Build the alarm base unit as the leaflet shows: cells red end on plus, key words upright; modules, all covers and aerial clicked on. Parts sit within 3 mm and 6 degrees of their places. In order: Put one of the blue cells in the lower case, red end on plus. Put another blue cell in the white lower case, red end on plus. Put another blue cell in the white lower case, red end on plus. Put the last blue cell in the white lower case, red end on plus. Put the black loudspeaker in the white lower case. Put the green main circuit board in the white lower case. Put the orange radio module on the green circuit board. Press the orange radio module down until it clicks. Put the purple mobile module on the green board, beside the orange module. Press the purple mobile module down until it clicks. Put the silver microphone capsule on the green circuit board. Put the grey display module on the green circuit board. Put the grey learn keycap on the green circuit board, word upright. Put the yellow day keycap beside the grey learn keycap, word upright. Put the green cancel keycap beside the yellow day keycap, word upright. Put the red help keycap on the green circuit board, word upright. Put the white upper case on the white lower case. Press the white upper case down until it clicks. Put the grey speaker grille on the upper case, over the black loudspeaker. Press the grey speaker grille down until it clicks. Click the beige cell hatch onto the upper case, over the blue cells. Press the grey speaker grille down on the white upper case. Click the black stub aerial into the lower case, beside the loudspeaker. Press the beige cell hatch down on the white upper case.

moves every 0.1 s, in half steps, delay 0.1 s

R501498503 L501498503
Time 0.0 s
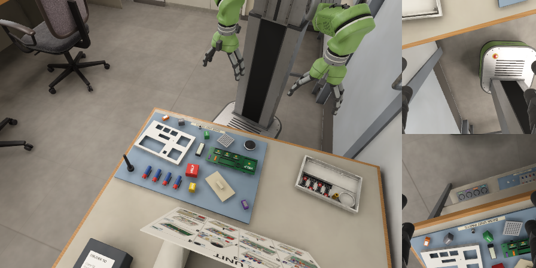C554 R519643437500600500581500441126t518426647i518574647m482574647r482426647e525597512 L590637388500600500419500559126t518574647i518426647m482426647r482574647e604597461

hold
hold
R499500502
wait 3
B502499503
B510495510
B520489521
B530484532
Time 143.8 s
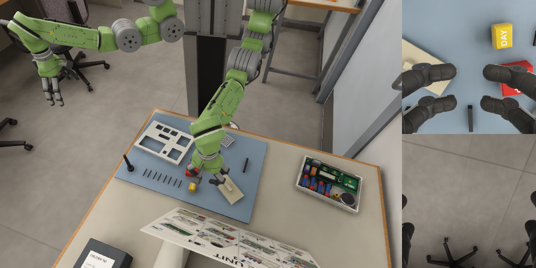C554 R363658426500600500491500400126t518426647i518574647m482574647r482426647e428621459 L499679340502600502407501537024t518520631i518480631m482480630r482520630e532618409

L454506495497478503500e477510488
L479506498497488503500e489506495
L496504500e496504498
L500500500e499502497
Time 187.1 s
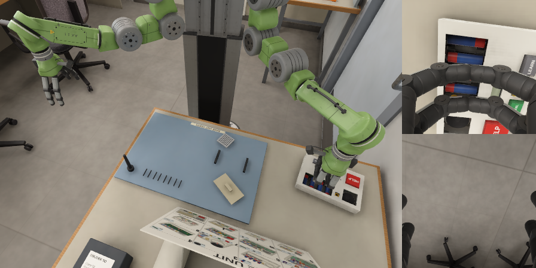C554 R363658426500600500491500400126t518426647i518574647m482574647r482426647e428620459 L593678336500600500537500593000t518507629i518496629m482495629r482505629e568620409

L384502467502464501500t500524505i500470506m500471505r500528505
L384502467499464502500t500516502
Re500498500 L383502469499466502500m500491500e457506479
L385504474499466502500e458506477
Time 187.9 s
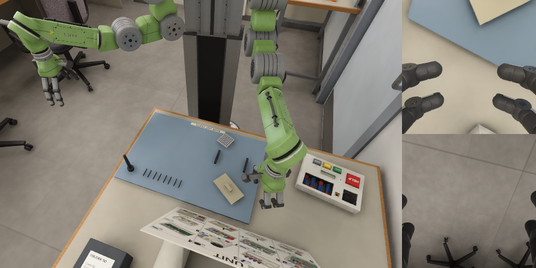C554 R363658426500600500491500400126t518426647i518574647m482574647r482426647e428620459 L544680326500600501485499599052t518534634i518466634m482465634r482534634e550617403

L450502594499464502500e488522584
L458502611500466500500e495530598
Re498500499 L464504617502466501500e499542598
Re498498499 L466506618502464501500e505546598
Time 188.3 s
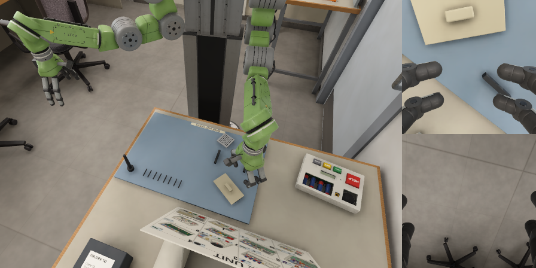C554 R363658426500600500491500400126t518426647i518574647m482574647r482426647e428619459 L533680346500600499460501591053t518534634i518466634m482465634r482534634e546623420

L467506616502464501500e509540595
Re498502499 L467508616504466502500e514536589
Re500498500 L468508613504468502500e517534581
L475510594504472502500e518522564
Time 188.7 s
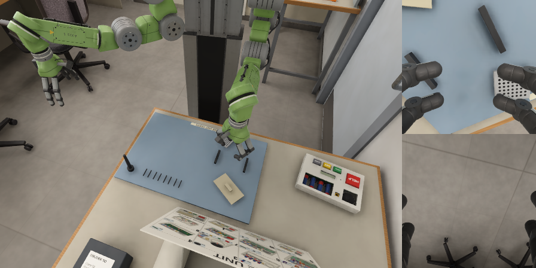C554 R363658426500600500491500400126t518426647i518574647m482574647r482426647e428619459 L525681371500600498437501578053t518534634i518466634m482465634r482534634e549632442

L482514573504478500500e517508547
L490514544504488500500e512502527
L496510520502494501500e505500513
L500506509e502500505
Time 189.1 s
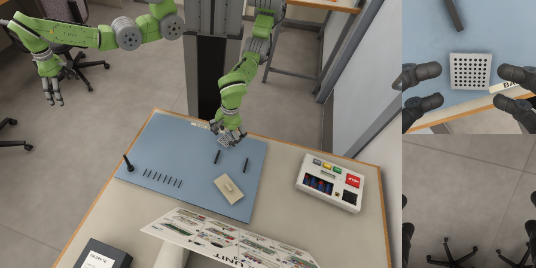C554 R363658426500600500491500400126t518426647i518574647m482574647r482426647e428619459 L521683384500600499427501568053t518534634i518466634m482465634r482534634e552636453

Le500500500
hold
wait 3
L504500502
hold
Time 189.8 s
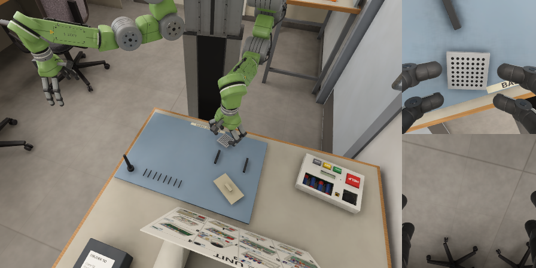C554 R363658426500600500491500400126t518426647i518574647m482574647r482426647e428619459 L521684385500600500427500568053t518534634i518466634m482465634r482534634e553636454

hold
hold
L503506499
L503514499500502500500
L503524499
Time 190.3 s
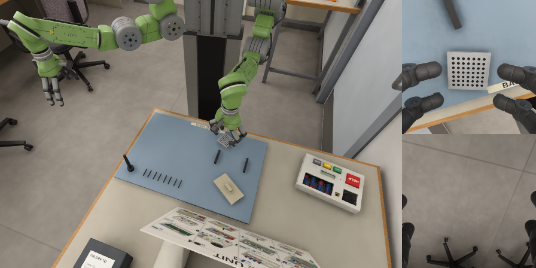C554 R363658426500600500491500400126t518426647i518574647m482574647r482426647e428619459 L521685385500600500427500568053t518534634i518466634m482465634r482534634e553636454

L502532501t500498498i500502497m500502497r500498497
L502526501t500497499i500503499m500504499r500496499
L502516501t500499498i500501497m500502498r500499498
L501508503t500499500i500502500m500503500r500498500
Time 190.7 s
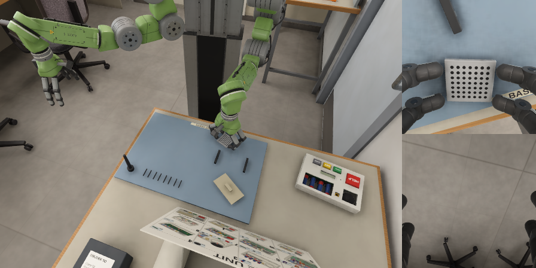C554 R363658426500600500491500400126t518426647i518574647m482574647r482426647e428619459 L521690385500600500427500568049t518533633i518468633m482467632r482533632e553638454

Lt500497500i500505499m500505499r500495499
hold
Lt500497499i500505498m500505498r500496499
Lr500496499
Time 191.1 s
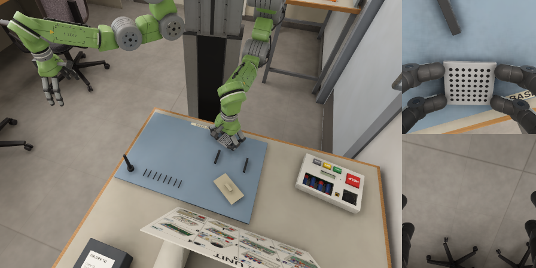C554 R363658426500600500491500400126t518426647i518574647m482574647r482426647e428619459 L521691385500600500427500569045t518531632i518470631m482470631r482531631e553639454

hold
Li500503499m500503499
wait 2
L504494502
L504486500500502500500
L505472489500504500500m500503499
L509466475500508500500i500503499m500504499
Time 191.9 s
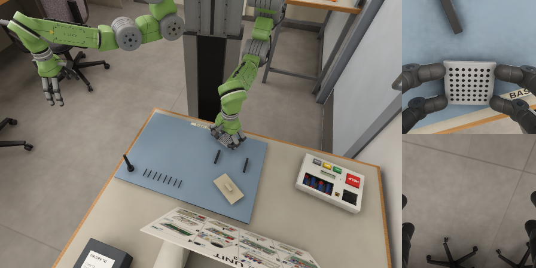C554 R363658426500600500491500400126t518426647i518574647m482574647r482426647e428619459 L522689384500600500428500569045t518531632i518470631m482470631r482530631e553638454

L518466449500514500500t500497499i500504499m500505499r500495499
L527474427500520500500t500496499i500505499r500494499
L535482404500526500500i500506498m500507498r500493498
L539490390500530500500
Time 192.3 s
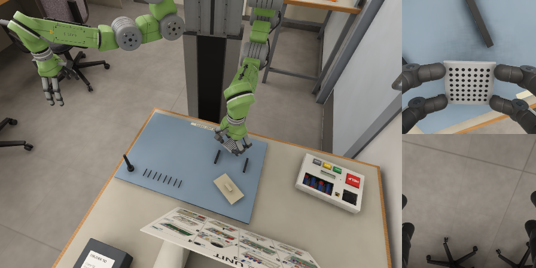C554 R363658426500600500491500400126t518426647i518574647m482574647r482426647e428619459 L526683371500600500437500578045t518531632i518470631m482470631r482530632e549636445

L541492385498530499500t500496499i500507498e488500397
Re498502499 L541492385497532501500e493500396
L540490387497532501500e499490397
Re498498499 L540490387496532498500e502482396
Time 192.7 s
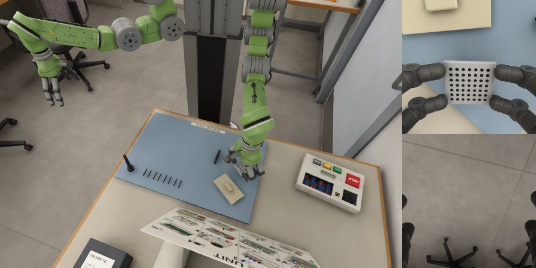C554 R363658426500600500491500400126t518426647i518574647m482574647r482426647e428620459 L534682346500600502457498590045t518531632i518470631m482470631r482530632e547635423

Re500496500 L542492388496532498500e507480398
L546492394496532500500
L559492414496532500500
L575492439496532500500
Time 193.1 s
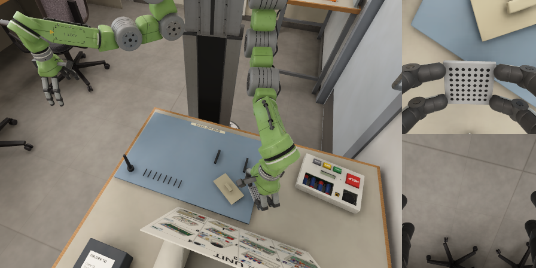C554 R363658426500600500491500400126t518426647i518574647m482574647r482426647e428619459 L544680323500600502479498598045t518531632i518470631m482470631r482530632e548629400

L593492471496530500500
L609494495497530501500
L619494508498532499500
L623494514498532499500
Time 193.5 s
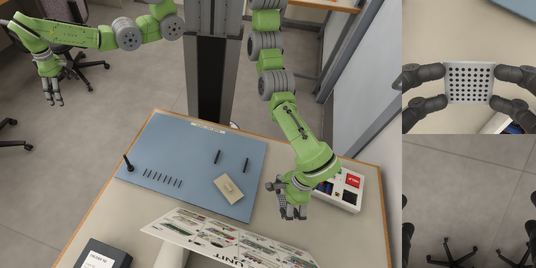C554 R363658426500600500491500400126t518426647i518574647m482574647r482426647e428619459 L565679317499600501503499600045t518531632i518470631m482470631r482530632e557626393

L622494516498532499500
L621492513498532499500
L620492515501530498500e555496493
L620492515501530498500
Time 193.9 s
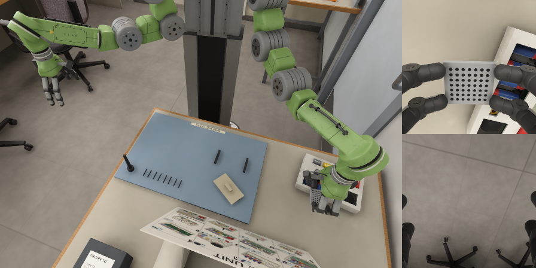C554 R363658426500600500491500400126t518426647i518574647m482574647r482426647e428619459 L592678319499600500527500596045t518531632i518470631m482470631r482530632e568626393

L610498513498528499500
L597504512498526499500
L571512511499518497500
L544516508499512497500
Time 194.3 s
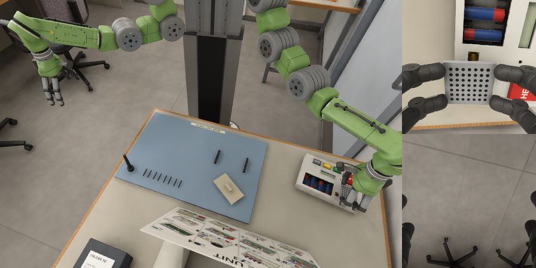C554 R363658426500600500491500400126t518426647i518574647m482574647r482426647e428620459 L615678322499600500546500589045t518531632i518470631m482470631r482530632e581623391

L520516504
L504512502
L499506502
hold
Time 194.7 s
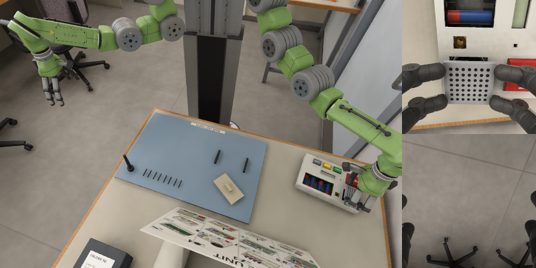C554 R363658426500600500491500400126t518426647i518574647m482574647r482426647e428620459 L619682322500600500549500587045t518531632i518470631m482470631r482530632e584623391

hold
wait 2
L497498501
L495498502
hold
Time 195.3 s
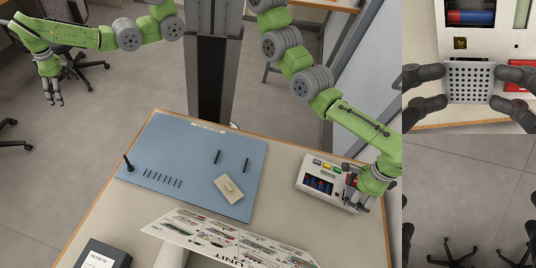C554 R363658426500600500491500400126t518426647i518574647m482574647r482426647e428620459 L618682322500600500549500587045t518531632i518470631m482470631r482530632e583623391

hold
hold
L501500503
L501504503
L499510502
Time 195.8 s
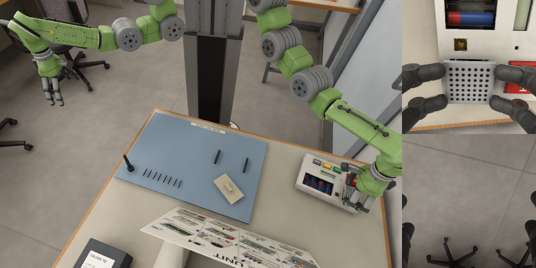C554 R363658426500600500491500400126t518426647i518574647m482574647r482426647e428620459 L618682322500600500549500587045t518531632i518470631m482470631r482530632e583623391

L499512502
L499510502
L499506502t500497499i500505499m500505499r500495499
L499504502t500499500i500502500m500502500r500498500
